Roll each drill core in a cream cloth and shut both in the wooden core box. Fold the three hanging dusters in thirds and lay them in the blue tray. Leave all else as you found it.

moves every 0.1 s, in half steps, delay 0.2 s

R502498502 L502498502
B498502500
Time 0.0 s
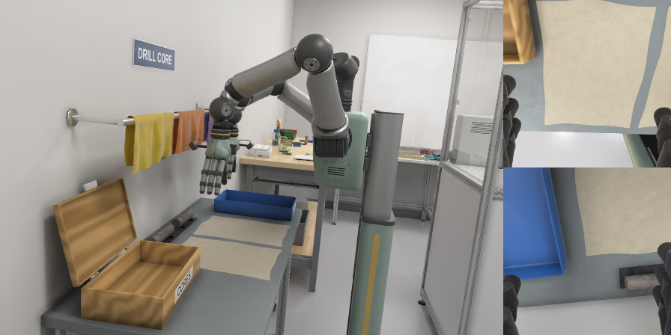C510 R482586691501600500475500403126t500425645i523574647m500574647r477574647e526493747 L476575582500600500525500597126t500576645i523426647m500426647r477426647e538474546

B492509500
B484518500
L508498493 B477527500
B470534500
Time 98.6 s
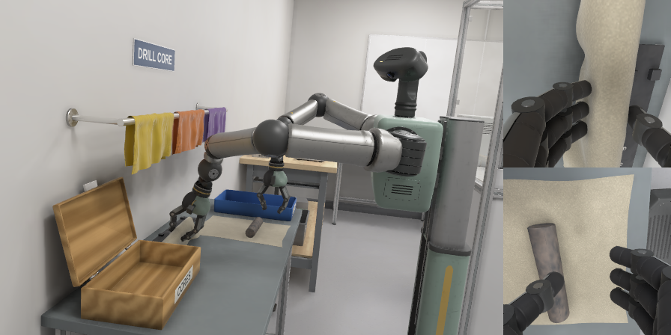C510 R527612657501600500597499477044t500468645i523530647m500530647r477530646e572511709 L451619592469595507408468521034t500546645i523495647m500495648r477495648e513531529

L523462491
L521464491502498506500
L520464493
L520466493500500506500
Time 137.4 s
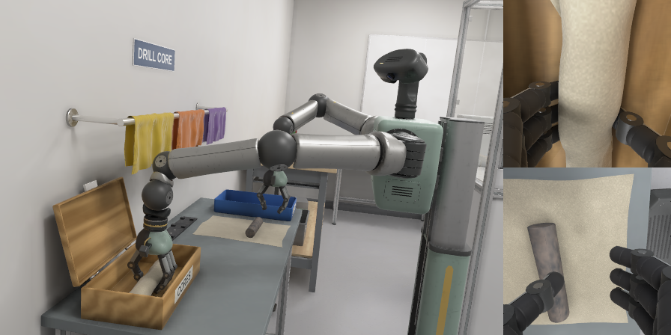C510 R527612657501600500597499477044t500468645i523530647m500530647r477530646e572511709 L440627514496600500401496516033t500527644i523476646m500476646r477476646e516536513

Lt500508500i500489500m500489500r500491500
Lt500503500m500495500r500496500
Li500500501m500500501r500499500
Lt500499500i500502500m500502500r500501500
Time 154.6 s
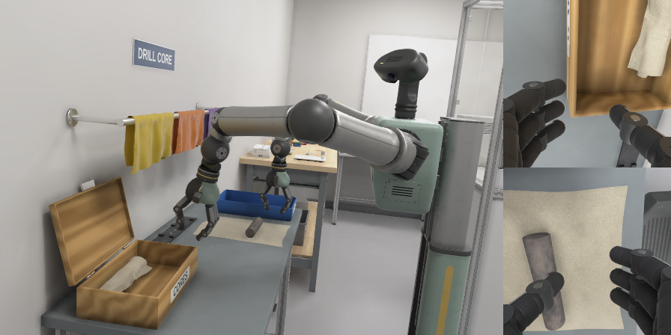C510 R530612660501600500597499477044t500468645i523530647m500530647r477530646e575512712 L464598540478598504404478517044t500532645i523471647m500470647r477471647e531515486

R509502509 L564494574499502490500e485470543
R508504506 L564496574498502492500e481478549
R508504506 L561504576498500492500e479490549
R510506507 L561510578500500494500e477496555
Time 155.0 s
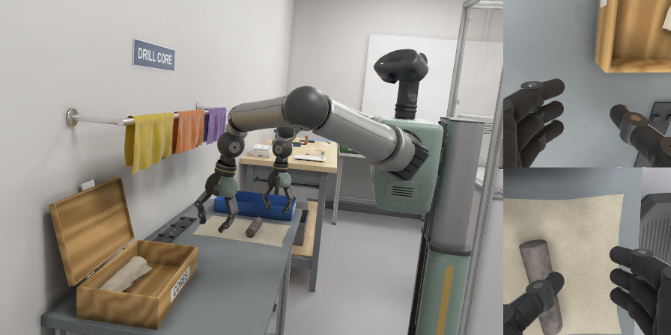C510 R532613662500600500597500477044t500468645i523530647m500530647r477530646e577513713 L477597556485599503403484519044t500531645i523470647m500470646r477470647e528509493

R510506507 L559512580500502494500
R508504504 L561514582498502494500
R506506504 L559514582498502494500e481490573
R506506504 L559514580500502494500e487482575
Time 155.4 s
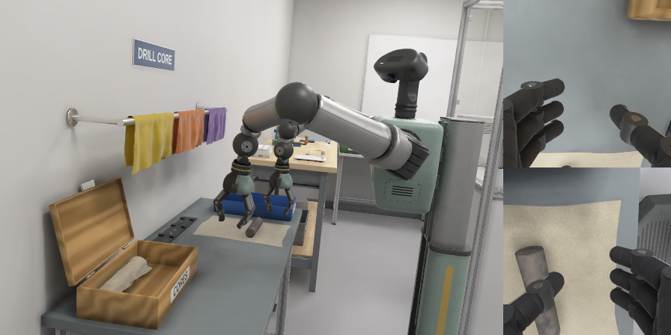C510 R534615664501600500597499477044t500468645i523530647m500530647r477530646e578513715 L490599573489599502403489519044t500531645i523470647m500470646r477470647e524507504

R508506504 L557514578500502494500e487490573
R508506504500500502500 L557514576500502494500
R508508502 L556514574500502496500
R506506502 L556514574500500496500
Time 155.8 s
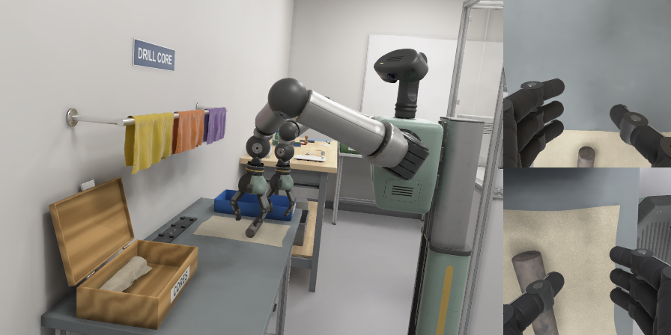C510 R535616665500600500597500477044t500468645i523530647m500530647r477530646e579514716 L503603591494600501402494521044t500531645i523470647m500470646r477470647e520504521

R504506502 L554514571498500494500
R504508500 L552512569500502494500
R504510498 L550514567500502496500
R502510498 L544518563500502496500e506512570
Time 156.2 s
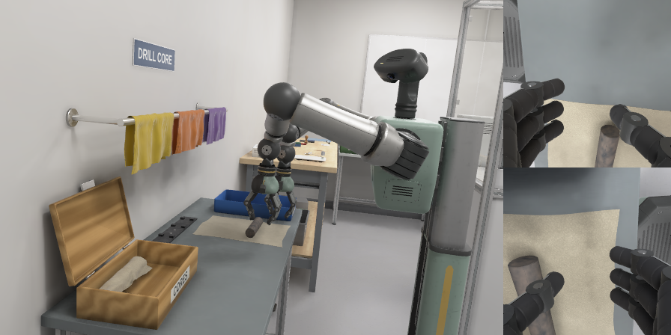C510 R535618666500600500597500477044t500468645i523530647m500530647r477530646e580516717 L515606608497600500402497522044t500531645i523470647m500470646r477470647e518507537

R500510498 L538530558
R500510498 L529542552500500498500
R500508498 L521556545
R500508496 L514558539
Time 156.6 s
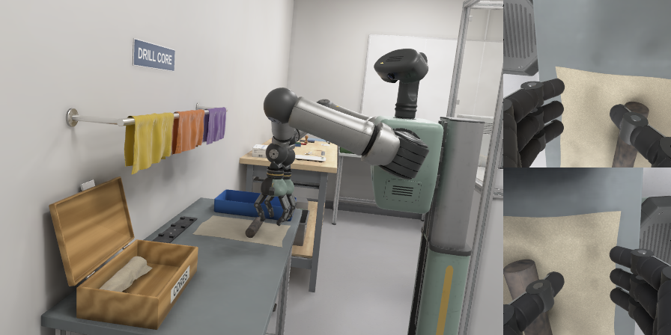C510 R536621666500600500597500477044t500468645i523530647m500530647r477530646e579517717 L524612622500600500403500522044t500531645i523470647m500470646r477470647e519510552

R502504496 L509538523
hold
hold
hold
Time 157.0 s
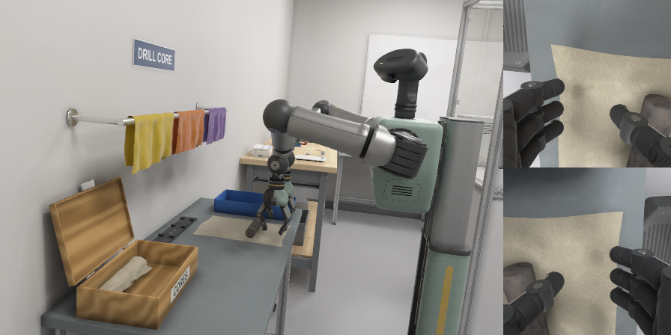C510 R536623666500600500597500477044t500468645i523530647m500530647r477530646e578518716 L526622629501600499403501522044t500531645i523470647m500470646r477470647e520518562

hold
hold
L500500498
L500500496
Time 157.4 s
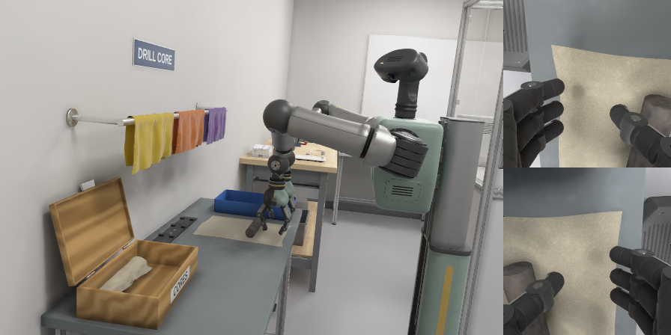C510 R536622666500600500597500477044t500468645i523530647m500530647r477530646e579518717 L526621628500600500403500522044t500531645i523470647m500470646r477470647e520518562

hold
L500498496
hold
hold
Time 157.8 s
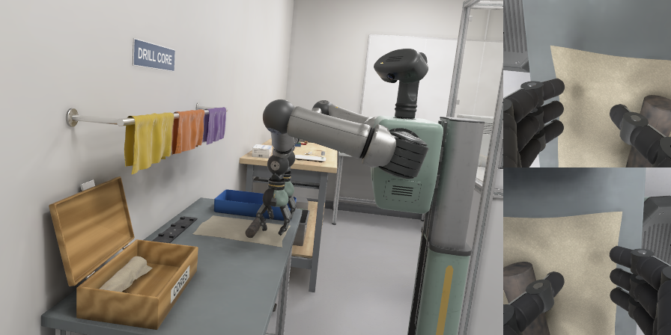C510 R536622666500600500597500477044t500468645i523530647m500530647r477530646e579518717 L526622628500600500403500522044t500531645i523470647m500470646r477470647e520518562

R502504498 L502504498
R502512498 L502512498
R502516498500500498500 L500516498
R502516498 L500518498
R504516496 L502518498
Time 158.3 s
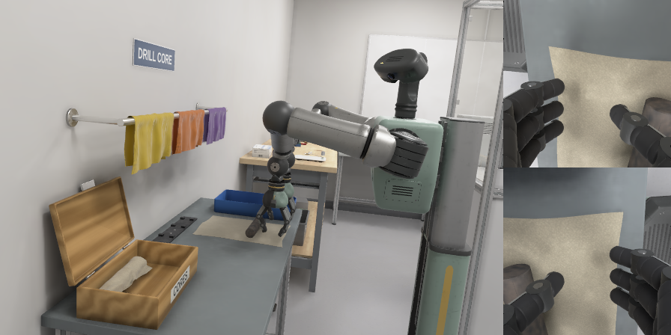C510 R536624666500600500597500477044t500468645i523530647m500530647r477530646e578519717 L526624628500600500403500522044t500531645i523470647m500470646r477470647e520519562

R504516496 L502516498
R504514498 L500514498500502500500
R504512498502500498500 L500514498
R502508498 L500510498
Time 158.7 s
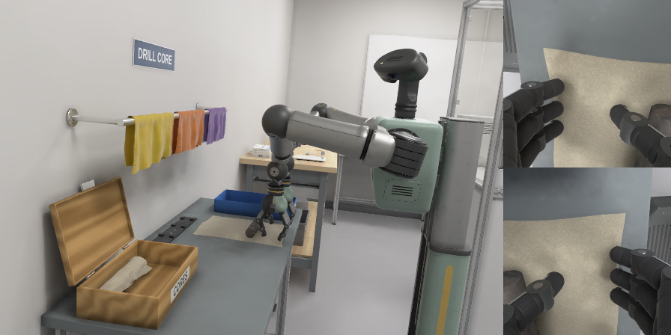C510 R536628665501600500597499477044t500468645i523530647m500530647r477530646e577521716 L525627628500600500403500523044t500531645i523470647m500470646r477470647e519522563

R500502498500500500500
L502498498
hold
hold
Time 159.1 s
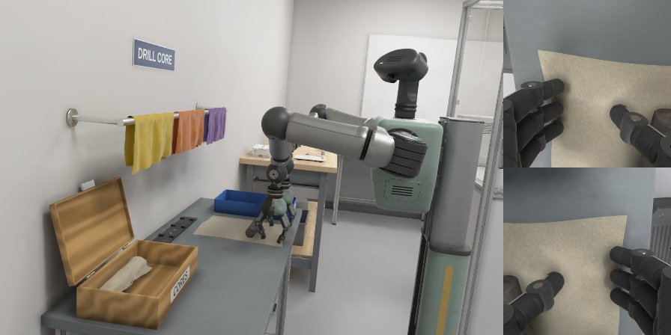C510 R536630666502600500597498477044t500468645i523530647m500530647r477530646e576522716 L525629628501600500403501523044t500531645i523470647m500470646r477470647e519523563

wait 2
R502502496 L502502498
R502504496 L502504498
R502504498 L502504498
R502504498 L502506498
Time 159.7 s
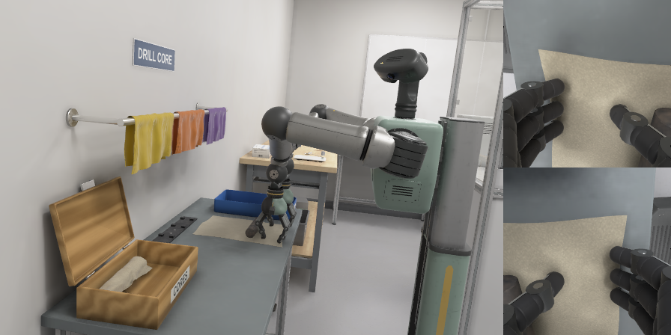C510 R536630665501600500597499477044t500468645i523530647m500530647r477530646e576523716 L525630628501600500403501523044t500531645i523470647m500470646r477470647e519523563

R502504498
R500504498 L502504498
Lm500501500
hold
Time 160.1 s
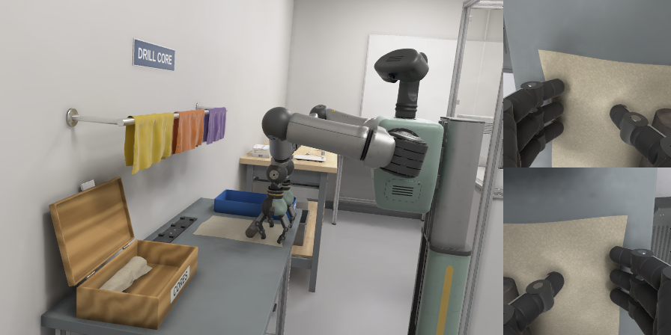C510 R537631665501600500597499477044t500468645i523530646m500530646r477530646e576523716 L525630628501600500403501523044t500531645i523470646m500470646r477470646e519524564

hold
R500504498t500503500i500497500m500497500r500497500 L500504498t500497500i500503500m500503500r500503500
R498504500t500504500i500495500m500495500r500496500 L498504498t500496500i500505500m500504500r500505500
R496504500 L496504500t500496500m500504500
R496504500t500504500i500495500m500496500r500496500 L494504500t500496500i500505500m500504500r500505500
R496504500t500504500i500496500m500496500r500496500 L496504500t500496500i500504500m500504500r500504500
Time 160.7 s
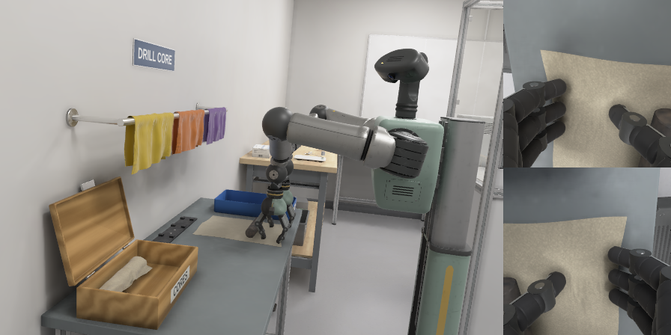C510 R536631665501600500597499477039t500471644i523527646m500527646r477528646e576523715 L525630629501600500403501523039t500530645i523473646m500473646r477473646e519524564

R496502500t500504500i500496500m500496500r500496500 L496504500t500496500i500504500m500504500r500504500
R496502498t500504500i500496500m500496500r500496500 L496504500t500496500i500504500m500504500r500504500
R494504498t500504501i500496501m500496501r500496501 L494504500t500496500i500504500m500504500r500504500
R494504500i500496501m500496501r500496501 L494504500t500496501i500504501m500504501r500504501
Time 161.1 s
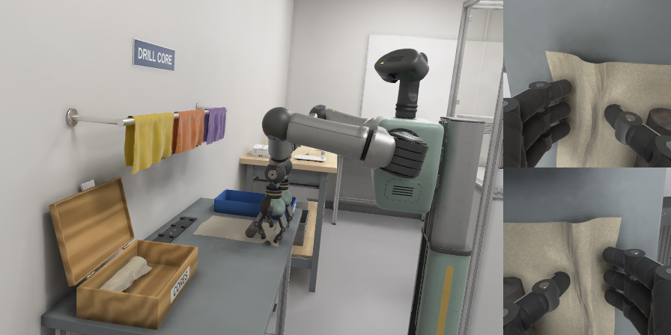C510 R535631666501600500597499477030t500475644i523523646m500523646r477523646e575523715 L524630629501600500403501523030t500525644i523477646m500477646r477477646e519524564

R496504500t500503500i500496500m500496500r500496500 L496504500t500497501i500504501m500504501r500504501
R496504500t500504500i500495500m500495500r500495500 L496504500t500497500i500504500m500504500r500504500
R494504500t500504500i500495500m500495500r500495500 L494506500t500495500i500505500m500505500r500505500
R494502500t500504500i500495500m500495500r500496500 L494506500i500505500m500505500r500505500
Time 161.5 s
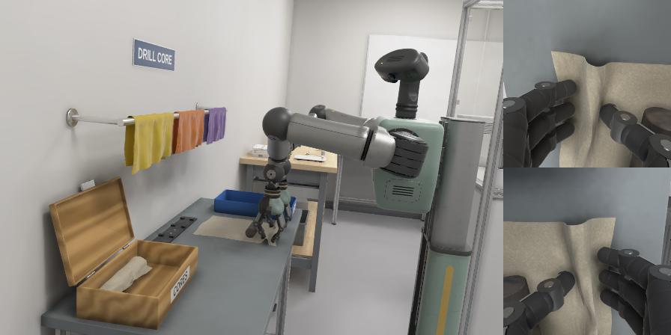C510 R533631666501600500597499477021t500479645i523518647m500518646r477519646e575523715 L523630629501600500403501523022t500521645i523482647m500481647r477482647e520524564

R496504500t500504500i500495500m500495500r500496500 L494504500t500496500i500504500m500504500r500505500
R496504500i500495500m500495500r500496500 L494504500t500496500i500504500m500504500r500505500
R496504500t500503500i500496500m500496500r500496500 L494504500t500496500i500504500m500504500r500504500
R496502500t500503501i500496501m500496501r500496501 Li500504500m500504500r500504500
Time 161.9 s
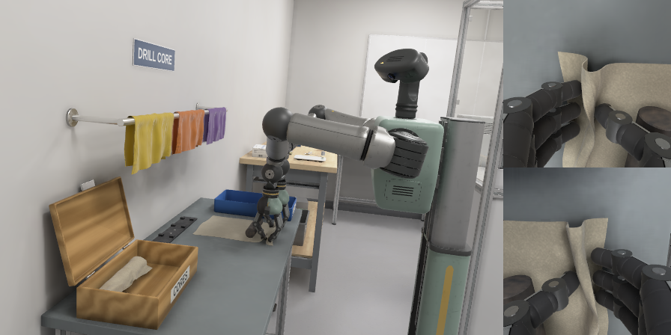C510 R532631666501600500597499477010t500484644i523512646m500512646r477514646e574523714 L521630630501600500403501523011t500516644i523487646m500487646r477488646e520524564

Rt500503501i500496501m500496501r500496501 Lt500497501i500504501m500504501r500504501
R500504498t500503501i500496500m500496500r500496500 Lt500497501i500504501m500504501r500504501
Rt500504500i500495500m500495500r500495500 L500506498t500496500i500504500m500504500r500504500
Rt500505500i500495500m500495500r500495500 Lt500495500i500505500m500505500r500505500
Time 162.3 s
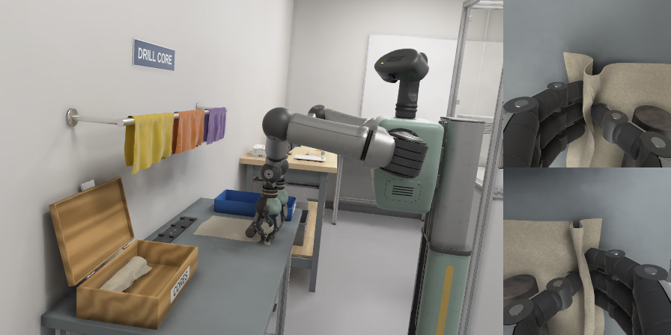C510 R531631666501600500597499477002t500488645i523507647m500507647r477509647e574523714 L520630630501600500403501523003t500513645i523492646m500492646r477493647e520524565

Rt500501500i500495500m500494500r500495500 Lt500495500i500505500m500505500r500505500
Rt500500499m500499500r500495500 Lt500495500i500505500m500501500r500505500
Rt500509496i500496498m500494497r500496498 L502508496t500491496i500504498m500506498r500504498
Rt500517492i500493496m500490495r500493496 Lt500483491i500507496m500511495r500508496
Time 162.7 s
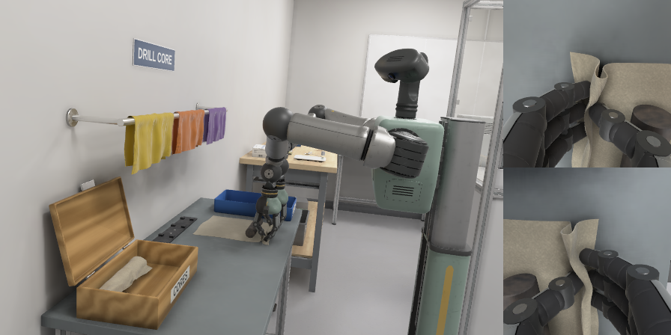C510 R531631666501600500597499477000t500488646i523502647m500506648r477503647e574523714 L520629630500600500403500523000t500511646i523497647m500493648r477497647e520524565

Rt500523489i500491495m500487494r500491495 Lt500477487i500510494m500515493r500511494
Li500508496m500515494
R504502500 L502506496r500507496
R504496500 L502498496r500506497
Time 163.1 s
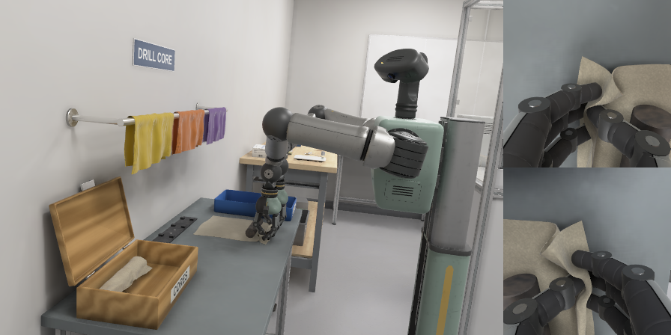C510 R531631666501600500597499477000t500490645i523494643m500507647r477498644e574523714 L520630630500600500403500523000t500509645i523505643m500492647r477503645e520524565

R502488500 L500490496
R500480502500500502500 L498482496500498500500t500480489
R500476502 L496478494
R496476502 L494478496
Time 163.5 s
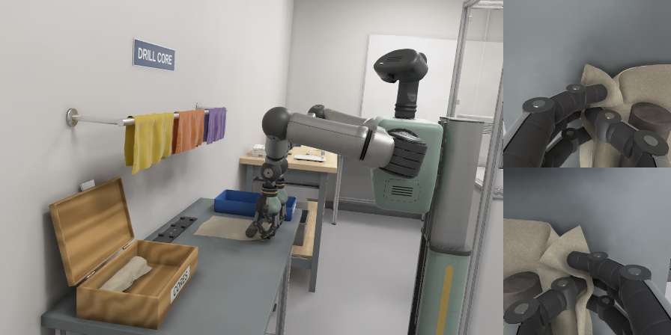C510 R531630666501600500597499477000t500492645i523492642m500509648r477498644e574523714 L520628631501600500403501523000t500507644i523508641m500491648r477503644e520523565

R492478502 L490480497
R490478503 L486480497
R488480505 L484480497
R486482505 L482482499
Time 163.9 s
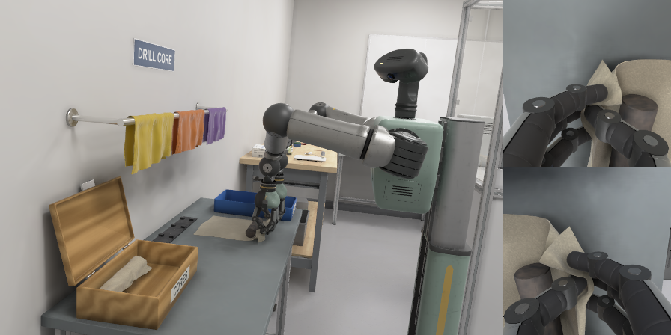C510 R529625666500600499597500478000t500492644i523492642m500509648r477498644e575521714 L518624631501600500403501523000t500507644i523508641m500491648r477503644e520521564

R484486505 L482488499
R484488505 L480490499
R484490505 L480492499
R484490505 L480492499
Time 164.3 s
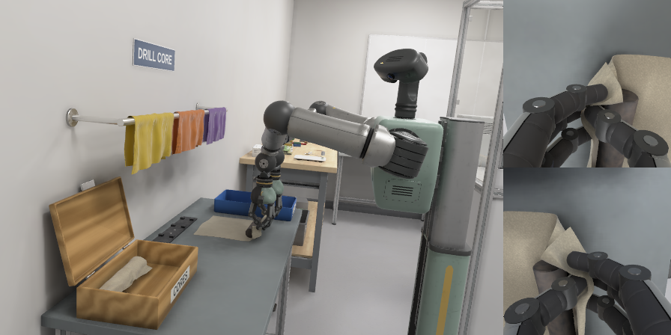C510 R525622667500600499597499478000t500492644i523492642m500509648r477498644e574519713 L515621632501600500403501523000t500507644i523509641m500491648r477503645e520519564

R486492505 L484494499
R492494503 L490496497
hold
hold
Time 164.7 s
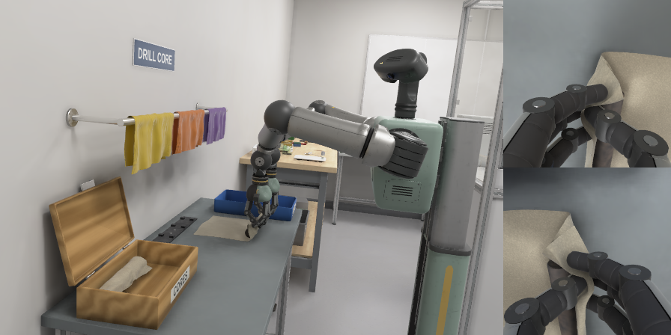C510 R522621668501600499597499478000t500492644i523492642m500509648r477498644e573518712 L511620633501600500403501523000t500507644i523509641m500491648r477503645e521519565

hold
L498498494
R496496502 L492498496
R488496503502502500500 L486498497
R486496505 L484496499
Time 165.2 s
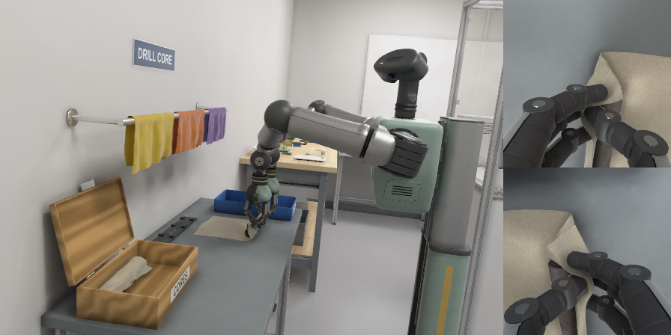C510 R522621668500600499597499478000t500492644i523492642m500509648r477498644e573518712 L511619633501600500403501523000t500507644i523509641m500491648r477503645e521519565

R486496503 L484496499
R486496503 L484496499500500502500
R484496503 L484498499
R484496503502502502500 L482498501
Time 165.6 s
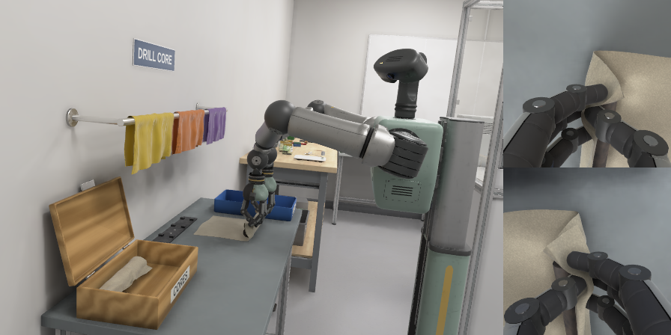C510 R518620669501600500597499477000t500492644i523492642m500509648r477498644e571518711 L508619634501600500403501523000t500507644i523509641m500491648r477503645e521519566

R484496503 L480498501
R482498505 L482498499
R482498503 L482500499
R484498503500500500500 L482500499
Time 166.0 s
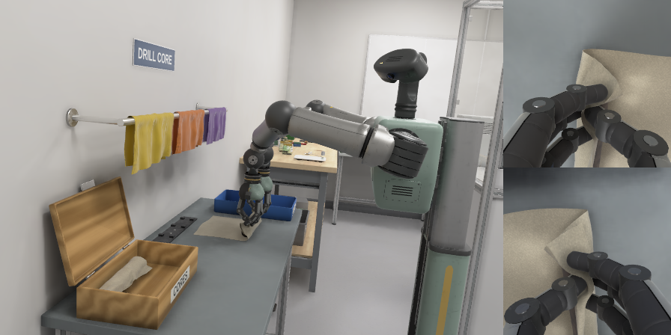C510 R514620670500600501597500476000t500492644i523492642m500509648r477497644e570518709 L504619635500600500403500523000t500506644i523509641m500491648r477504644e522519568

R484500503 L482500499
R486500505 L484500499
R486500503 L484500499
R486500503e489494485 L484500499
